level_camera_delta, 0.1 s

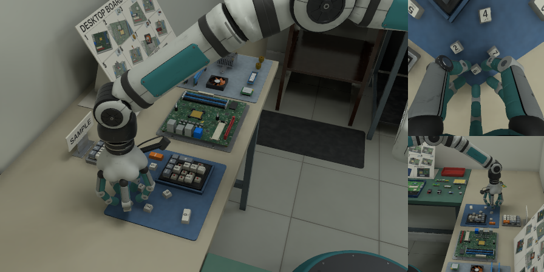R -153 712 630, 0 100 0, -43 0 -90, 39, tips 0 -27 146, 26 -9 146, 16 23 146, -16 22 147, -27 -9 146. Camera 749, 2 64 77, 100 -3 0

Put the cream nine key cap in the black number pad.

R500512499500500500492t500504500i496501500m497496500r503496500l504501500
